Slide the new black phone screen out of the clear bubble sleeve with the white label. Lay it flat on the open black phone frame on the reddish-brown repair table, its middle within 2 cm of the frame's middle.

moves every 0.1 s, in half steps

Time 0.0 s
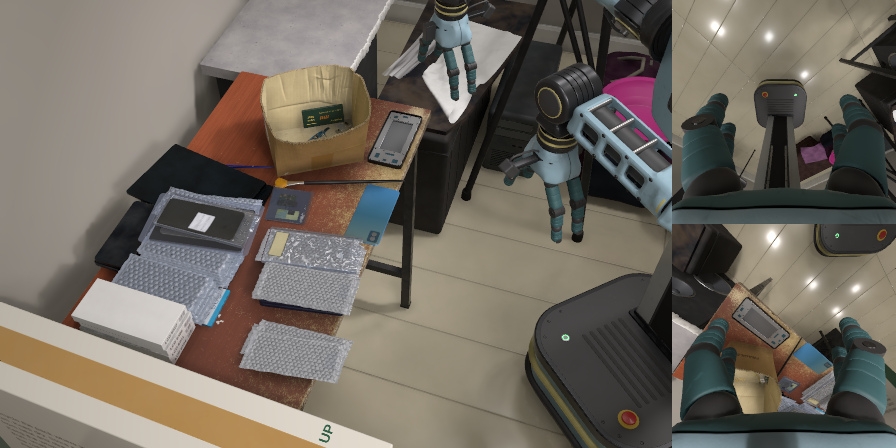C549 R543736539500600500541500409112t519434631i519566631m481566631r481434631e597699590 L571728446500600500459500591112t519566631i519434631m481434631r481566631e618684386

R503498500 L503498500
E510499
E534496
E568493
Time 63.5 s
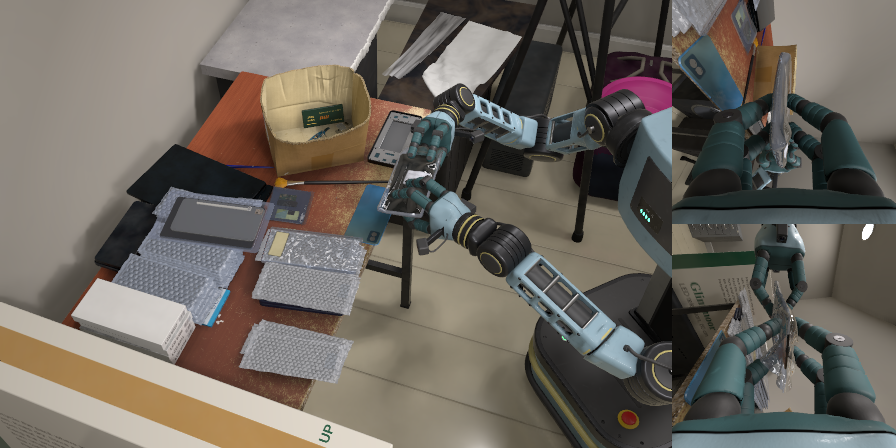C549 R529757502461483409502402518003t519493631i519512633m481511633r481492631e609813569 L520755478432513572491401509004t519508632i519487632m481487632r481508632e614770391

Lm500519492r500485492
hold
hold
hold
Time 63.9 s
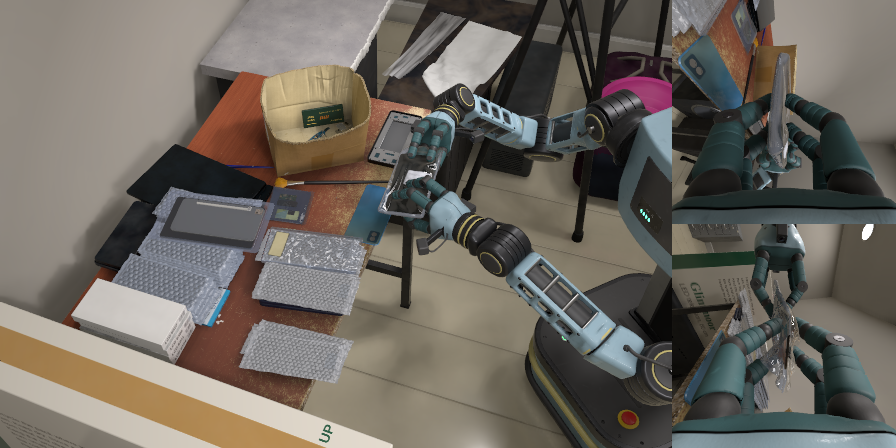C549 R529757502462483409502402518003t519493631i519512633m481511633r481492631e609813569 L520755478432513572491401509003t519506632i519487633m481487633r481507631e614770391

hold
hold
hold
hold
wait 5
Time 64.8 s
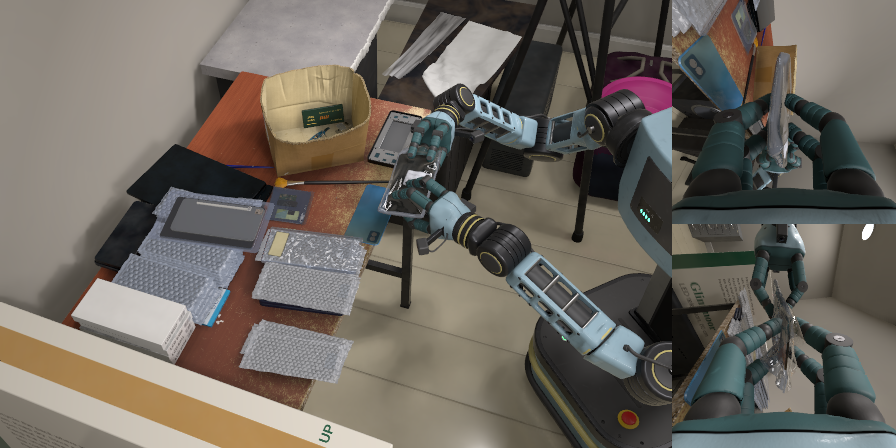C549 R529757502461483409502402518003t519493631i519512633m481511633r481492631e609812569 L520755478432513572491401509003t519506632i519487633m481487633r481507631e614769391

hold
hold
hold
hold
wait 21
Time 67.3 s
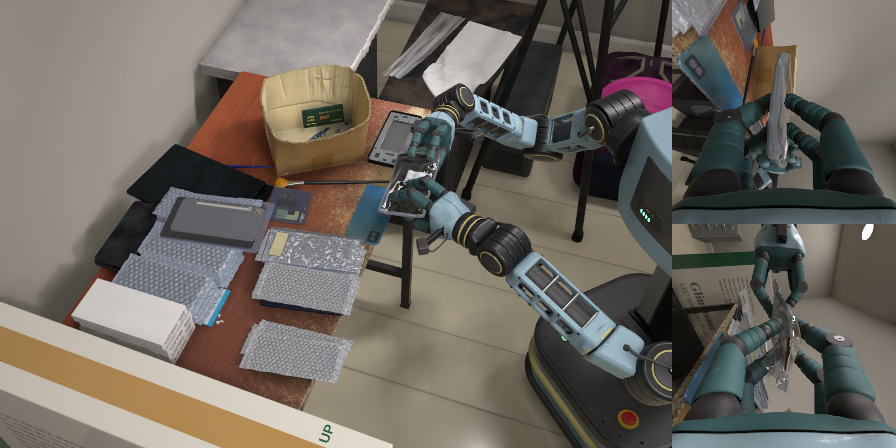C549 R529757502461483409502402518003t519493631i519512633m481511633r481492631e609812569 L520755478432513572491401509003t519506632i519487633m481487633r481507631e614769391

hold
hold
hold
hold
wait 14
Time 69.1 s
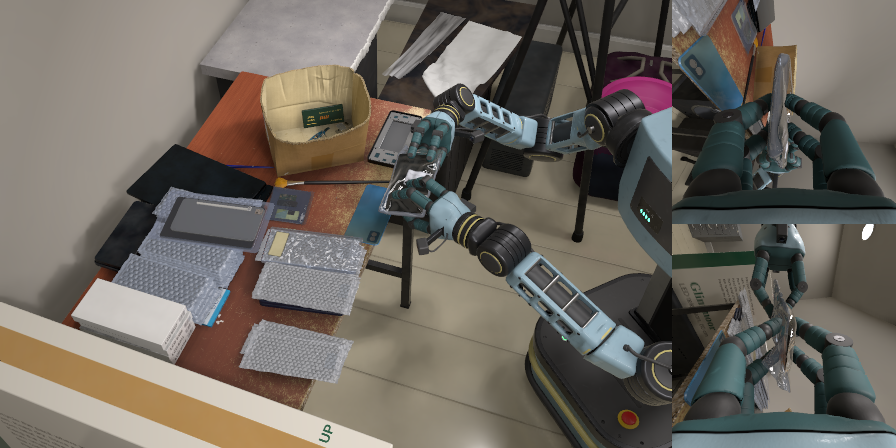C549 R529757502461483409502402518003t519493631i519512633m481511633r481491631e609812569 L520755478432513572491401509003t519506632i519487633m481487633r481507631e614769391

hold
hold
hold
hold
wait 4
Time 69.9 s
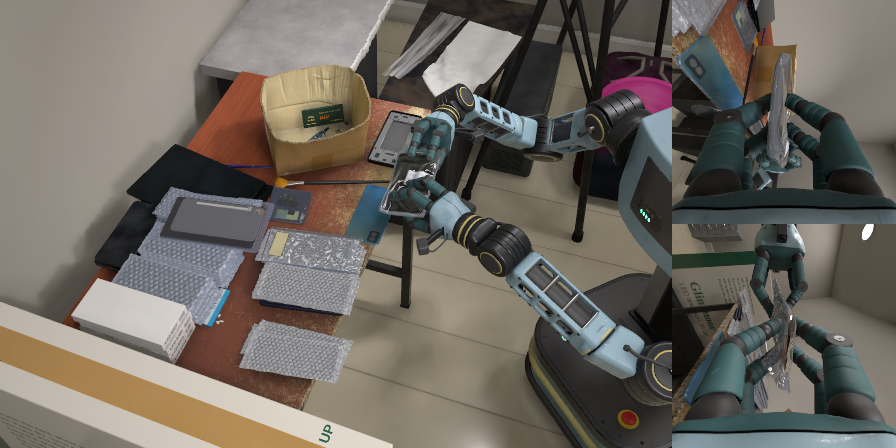C549 R529757502461483409502402518003t519493631i519512633m481511633r481491631e609812569 L520755478432513572491401509003t519506632i519487633m481487633r481507631e614769391

hold
hold
hold
hold
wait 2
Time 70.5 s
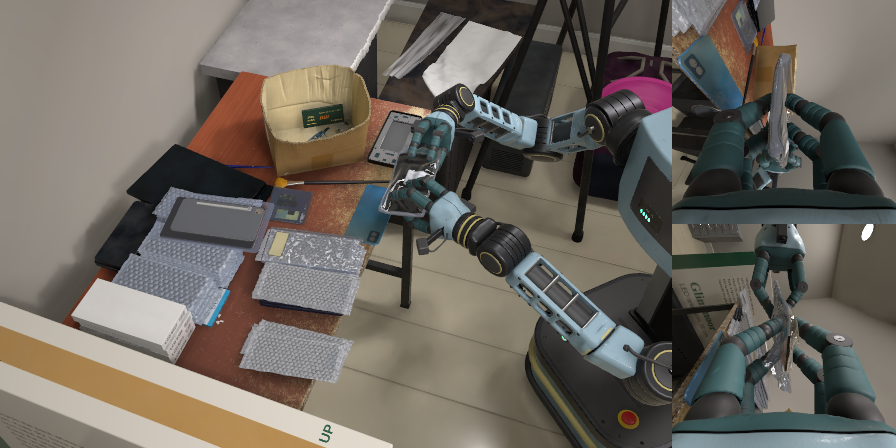C549 R529757502462483409502402518003t519493631i519512633m481511633r481491632e609812569 L520755478432513572491401509003t519507632i519487633m481487633r481507631e614769391

hold
hold
hold
hold
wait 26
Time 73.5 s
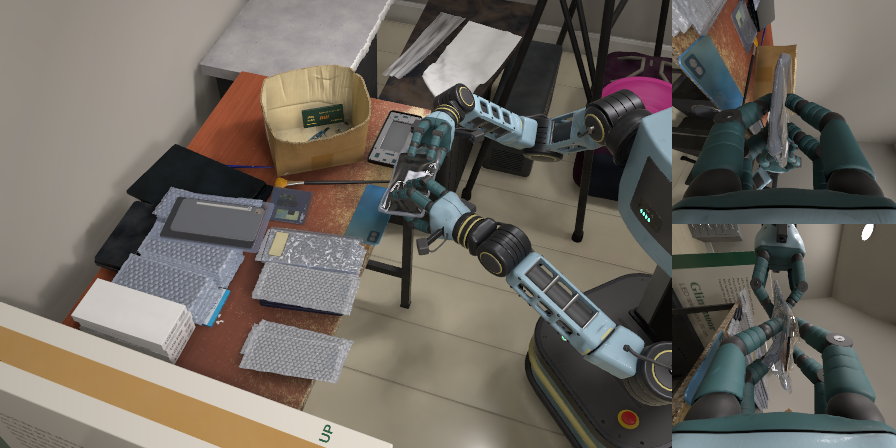C549 R529757502462483409502402518003t519493631i519512633m481511633r481491632e609812569 L520755478432513572491401509003t519507632i519487633m481487633r481507631e614769391

hold
hold
hold
hold
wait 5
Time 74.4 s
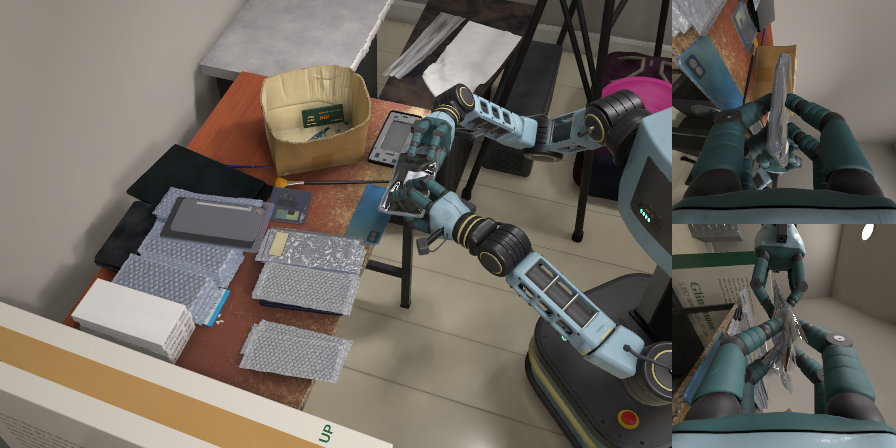C549 R529757502461483409502402518003t519493631i519512633m481511633r481492631e609812569 L520755478432513572491401509003t519507632i519487633m481487633r481507631e614769391

hold
hold
hold
hold
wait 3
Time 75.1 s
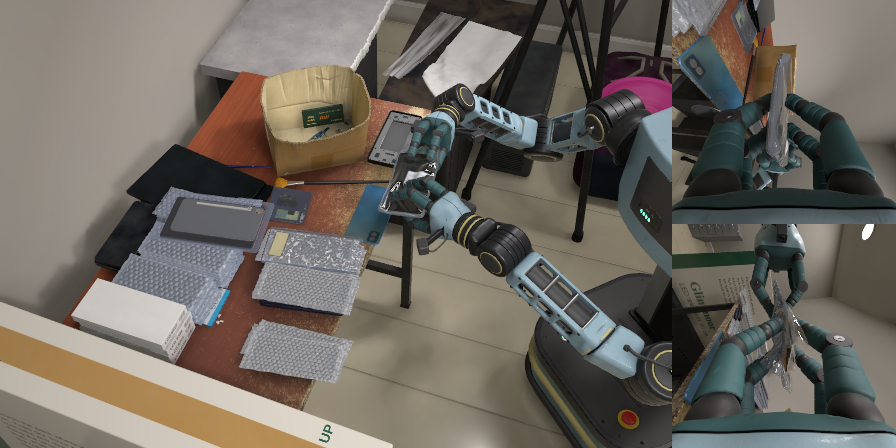C549 R529757502461483409502402518003t519493631i519512633m481511633r481492631e609812569 L520755478432513572491401509003t519507632i519487633m481487633r481507631e614769391

hold
hold
hold
hold
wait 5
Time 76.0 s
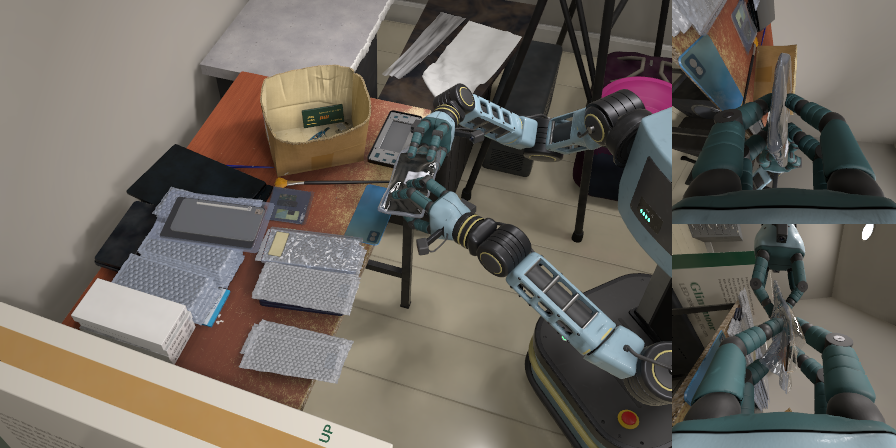C549 R529757502461483409502402518003t519493631i519512633m481511633r481492631e609812569 L520755478432513572491401509003t519507632i519487633m481487633r481507631e614769391

Rt500512494i500477488m500477488r500519490
Rt500503497i500488493m500488493r500508495
Rt500490500i500503497m500504497r500493499
Rt500484501i500511498m500512498r500486500
Rt500484501i500513499m500513499r500485500
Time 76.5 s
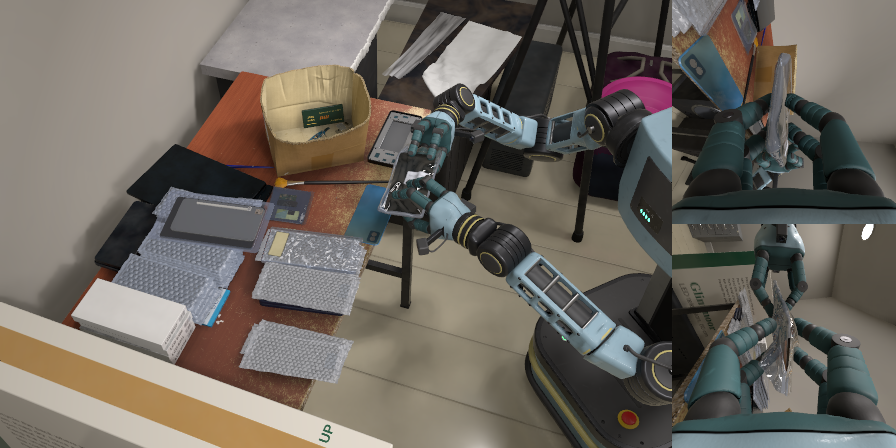C549 R529757502462483409502402518019t519482631i519517631m481516631r481484631e609812569 L520755478432513572491401509003t519507632i519487633m481487633r481507631e614769391

Rt500491500r500489500
Rt500498500i500504500m500504500r500495500
Rr500499500
hold
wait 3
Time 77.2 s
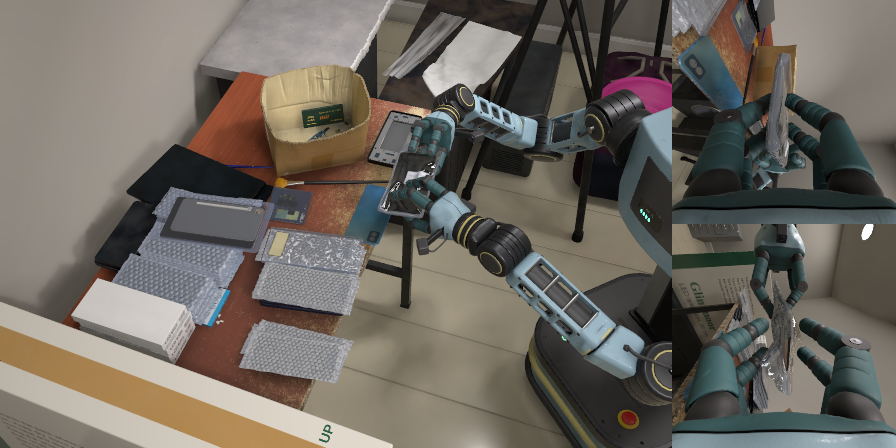C549 R529757502462483409502402518030t519477631i519524631m481523631r481477631e609813569 L520755478432513572491401509003t519507632i519487633m481487633r481507631e614769391

R512498526502498500500
R523498555506498499500
R529498578512496498500
R529500582518494497500 L503498504
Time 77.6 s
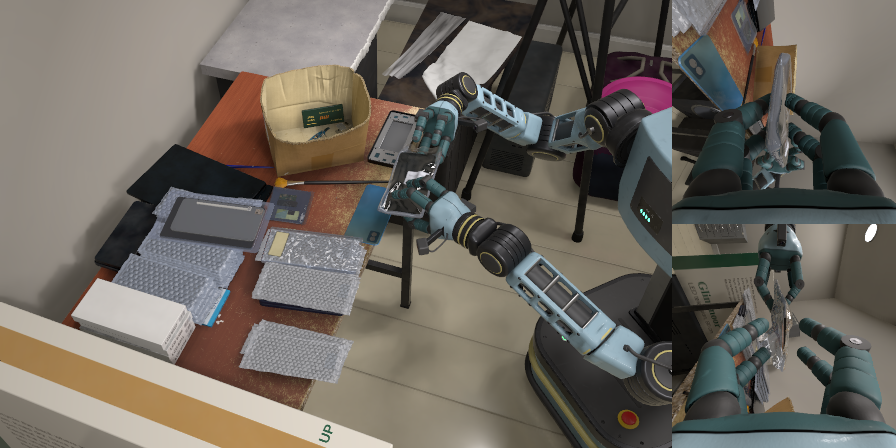C549 R532757511462487408501401514030t519477631i519524631m481523631r481477631e612812570 L520755478432513572491401509003t519507632i519487633m481487633r481507631e614769391

R524500583523492494500 L495500521493498507500
R515502583531492493500 L488500540486496514500
R501506581537490492500 L483500559479496522500
R488510575541490491500 L483500570477494522500
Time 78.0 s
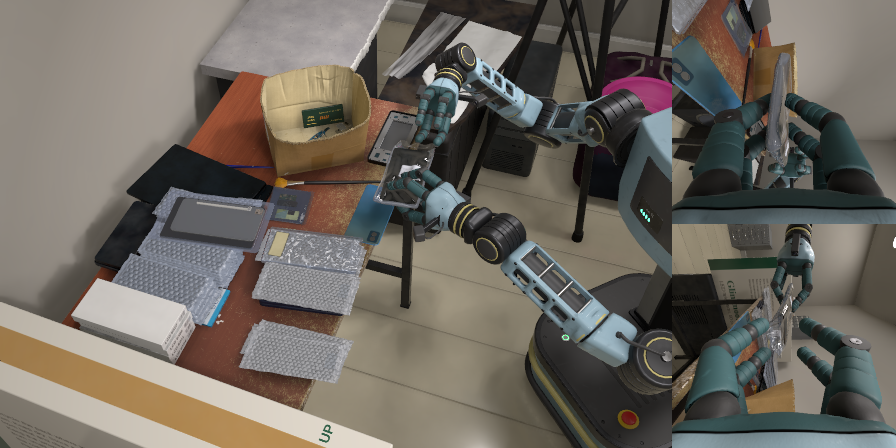C549 R534759524467505406497400496030t519477631i519523631m481523631r481477631e611807576 L518755485430513570499402517003t519507632i519487633m481487633r481507631e612768396

R479512570543488491500e466420552 L484502576475492520500
R474514567545488489500 L486504579475492518500
R472520565545488489500 L490506579476492516500
R470524566545488489500 L494510578476492512500
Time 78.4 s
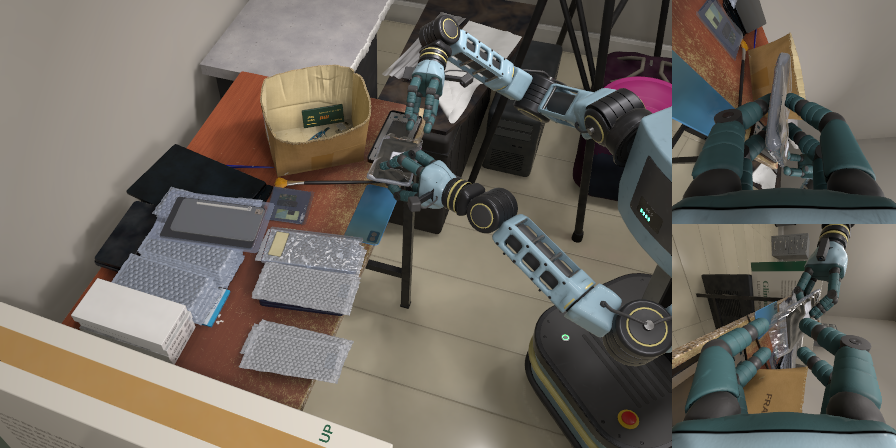C549 R530762535474527407493404474030t519477631i519523631m481523631r481477631e605793584 L515756496426515566507405530003t519507632i519487633m481488633r481507631e609765407

R468530564543488489500 L497510569479492507500
R465534562541488491500 L500510565478492504500
R466536554537490492500 L501512557482494501500
R469534546534490495500 L504512550484494501500
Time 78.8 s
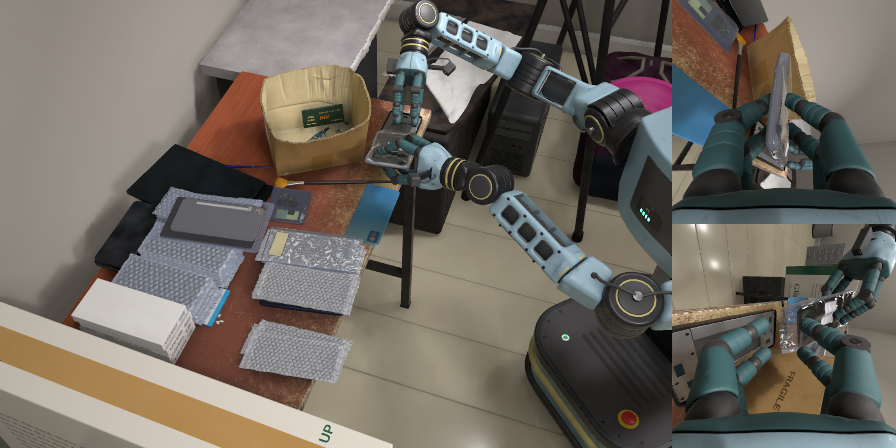C549 R524768545483549414490413452030t519477631i519523631m481523631r481477631e600780588 L514759508423521560509410542003t519507632i519487633m481487633r481507631e607763419

R480524529 L503508534
R490512516512498498500
hold
hold
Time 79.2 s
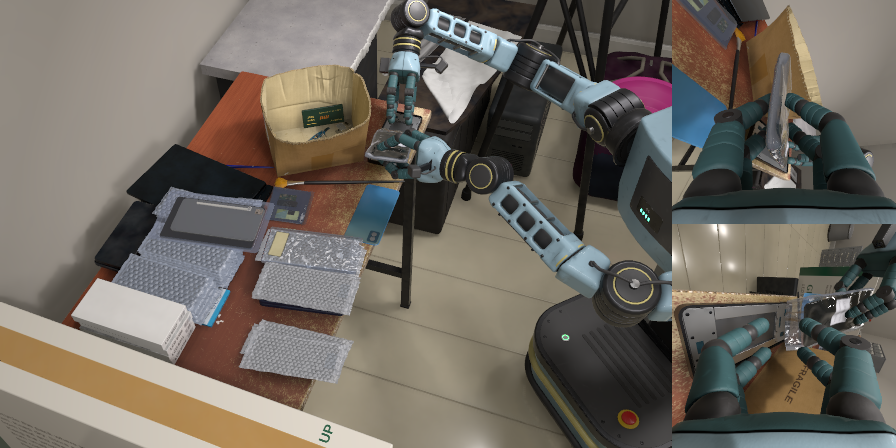C549 R521772549486557419490418444030t519477631i519523631m481523631r481477631e598774589 L514760512422523558508412546003t519507632i519487633m481488633r481507631e607762424

hold
hold
hold
hold
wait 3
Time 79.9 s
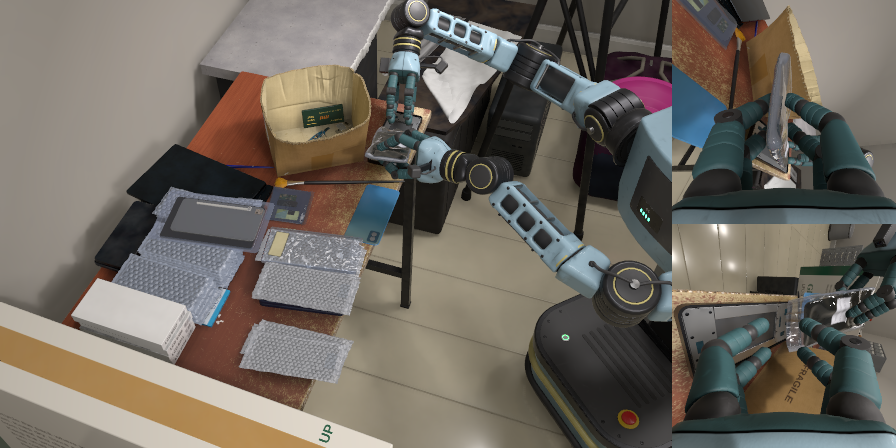C549 R521772549486557419490418444030t519477631i519523631m481523631r481477631e598774589 L514760512422523558508411546003t519507632i519487633m481487633r481507631e607762424

hold
hold
hold
hold
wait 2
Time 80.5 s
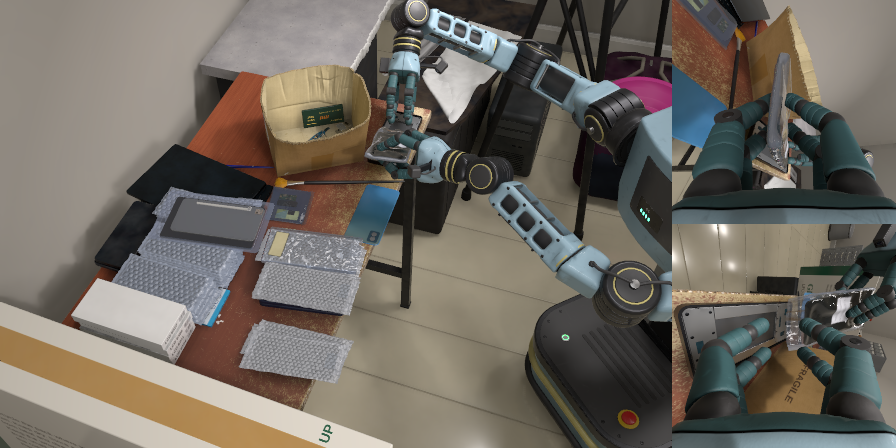C549 R521772549486557419490418444030t519477631i519523631m481523631r481477631e598774589 L514760512422523558508411546003t519507632i519487633m481487633r481507631e607762424

hold
hold
hold
hold
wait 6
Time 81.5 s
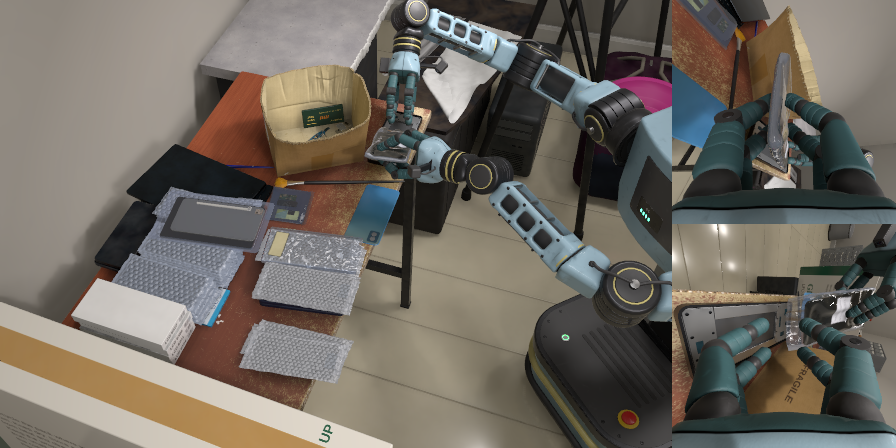C549 R521772549486557419490418444030t519477631i519523631m481523631r481477631e598774589 L514760512422523558508411546003t519507632i519487633m481487633r481507631e607762424

hold
hold
hold
hold
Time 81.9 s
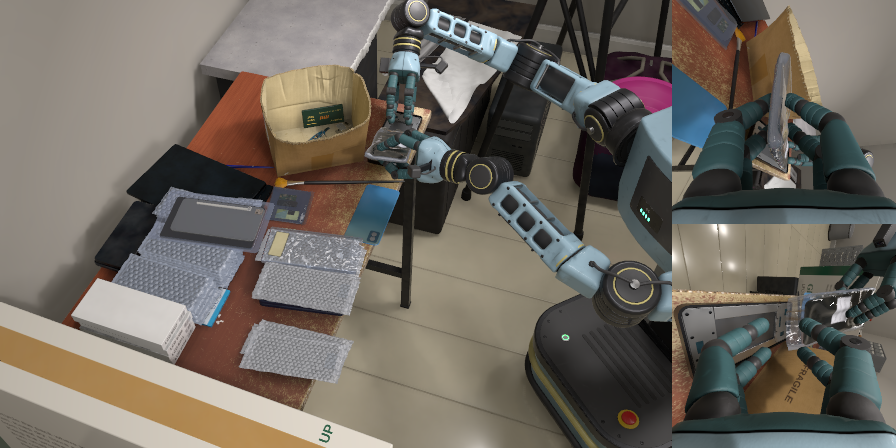C549 R521772549486557419490418444030t519477631i519523631m481523631r481477631e598774589 L514760512422523558508411546003t519507632i519487633m481487633r481507631e607762424

hold
hold
hold
hold
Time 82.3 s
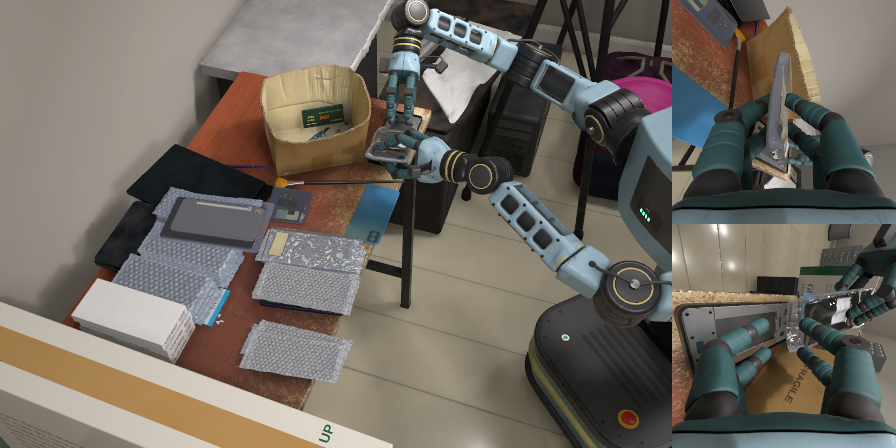C549 R521772549486557419490418444030t519477631i519523631m481523631r481477631e598774589 L514760512422523558508411546003t519507632i519487633m481487633r481507631e607762424

hold
hold
hold
hold
hold
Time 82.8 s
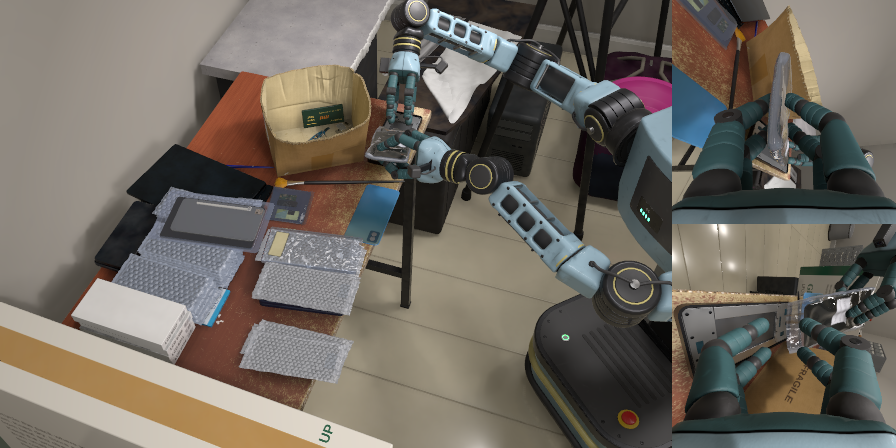C549 R521772549486557419490418444030t519477631i519523631m481523631r481477631e598774589 L514760512422523558508411546003t519507632i519487633m481488633r481507631e607762424

hold
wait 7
R503502493 L504506501498502500500
R500508490500498502500 L503512504496504501500
R500512486 L503518504496506501500
